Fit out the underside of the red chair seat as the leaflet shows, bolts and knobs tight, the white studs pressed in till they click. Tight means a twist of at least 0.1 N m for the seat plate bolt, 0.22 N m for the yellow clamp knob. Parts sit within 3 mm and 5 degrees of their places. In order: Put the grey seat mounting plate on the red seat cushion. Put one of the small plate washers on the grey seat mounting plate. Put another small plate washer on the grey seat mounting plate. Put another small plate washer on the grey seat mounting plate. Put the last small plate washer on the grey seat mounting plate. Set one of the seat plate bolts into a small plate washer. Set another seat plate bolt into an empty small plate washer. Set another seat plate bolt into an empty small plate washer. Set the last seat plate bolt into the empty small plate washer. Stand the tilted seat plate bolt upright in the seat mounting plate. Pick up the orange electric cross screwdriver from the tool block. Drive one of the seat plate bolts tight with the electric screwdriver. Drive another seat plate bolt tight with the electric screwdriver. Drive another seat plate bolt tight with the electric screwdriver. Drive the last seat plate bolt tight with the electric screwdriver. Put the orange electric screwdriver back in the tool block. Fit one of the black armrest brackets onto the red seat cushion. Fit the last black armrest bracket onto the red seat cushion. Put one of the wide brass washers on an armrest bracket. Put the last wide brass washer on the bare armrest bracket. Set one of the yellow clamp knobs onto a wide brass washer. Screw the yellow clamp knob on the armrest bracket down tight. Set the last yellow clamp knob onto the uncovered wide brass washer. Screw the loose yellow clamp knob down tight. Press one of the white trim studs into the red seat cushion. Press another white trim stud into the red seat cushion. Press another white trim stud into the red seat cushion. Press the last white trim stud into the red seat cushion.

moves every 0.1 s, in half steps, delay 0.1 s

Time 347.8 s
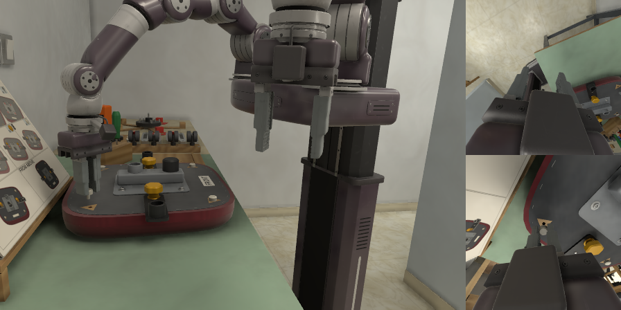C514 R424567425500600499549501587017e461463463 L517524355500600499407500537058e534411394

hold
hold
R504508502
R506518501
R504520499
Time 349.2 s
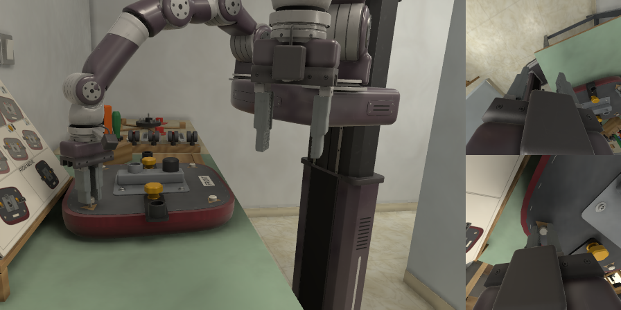C514 R425572425500600499549501587017e460467462 L517524355500600499407500537058e534411394

R500506503
R500502503
R500502503
R502504503
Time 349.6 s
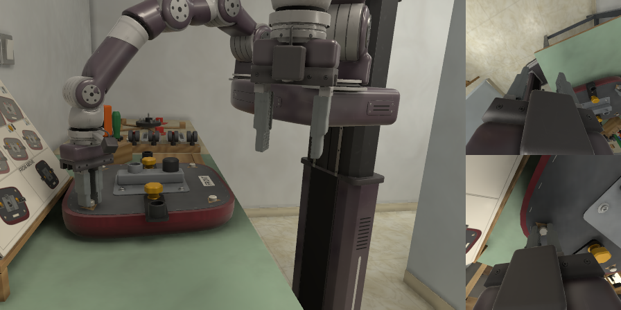C514 R425574425500600499549501587017e460468462 L517524355500600499407500537058e534411394

R502506503
R500508503
R500506503
hold
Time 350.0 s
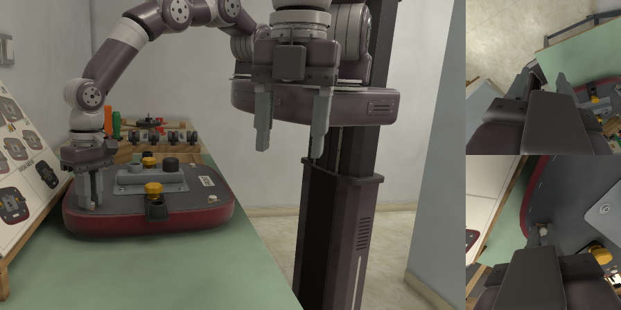C514 R425575425500600499549501587017e460469462 L517524355500600499407500537058e534411394

hold
R501512504
R501516504
R501520504
R501522504
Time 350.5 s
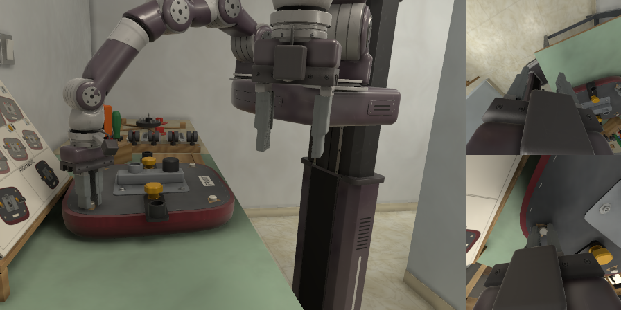C514 R425575425499600499549501587017e460470462 L517524355500600499407500537058e534411394

hold
R501522504
hold
hold
R501512504
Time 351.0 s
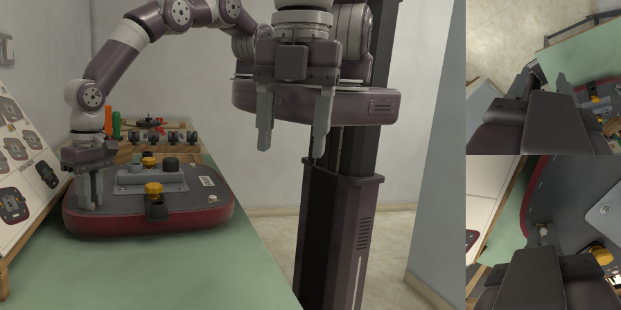C514 R425575425499600499549501587017e460470462 L517524355500600499407500537058e534411394

R501504504
R501500504
hold
R501498504
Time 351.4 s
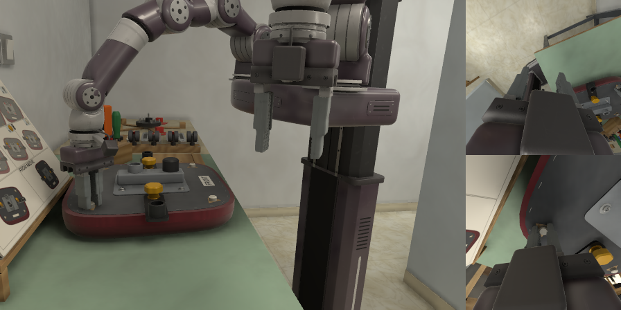C514 R425575425500600499549501587017e460469462 L516524355500600499407500537058e534411394

hold
hold
hold
R500496503
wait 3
R500496503500502500511
hold
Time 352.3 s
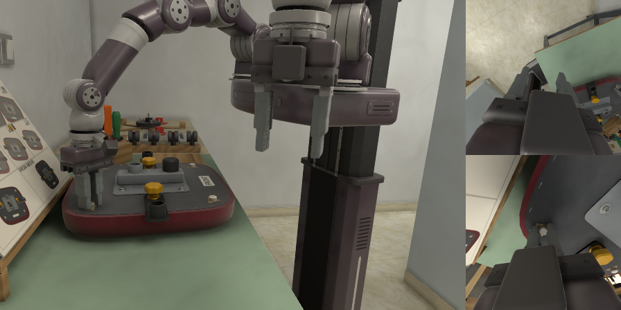C514 R425575425500600499549501587017e460469462 L517524355500600499407500537058e534411394

hold
hold
R503488508
R503472518500498500500
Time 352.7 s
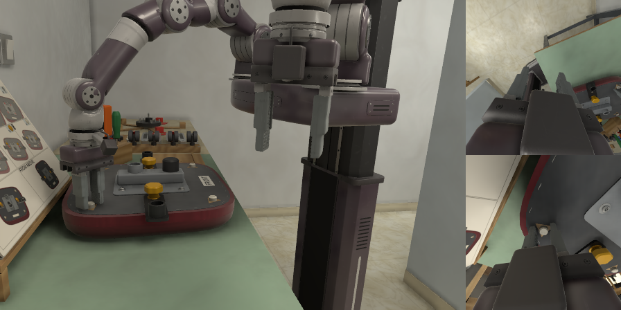C514 R425575425500600499550501587028e460468462 L517524355500600499407500537058e534411394

R503456540
R507448571500498500500
R511442595500496500500
R512438610
